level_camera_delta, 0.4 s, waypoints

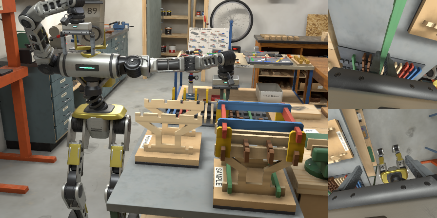R -355 256 1486, 0 100 0, -99 0 10, 110. L 275 478 1510, 5 98 19, -99 2 14, 11. Base. Camera 661, 0 32 95, 100 -1 0

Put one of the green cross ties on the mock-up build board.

R499500500 L426451368500500502489 B500500500
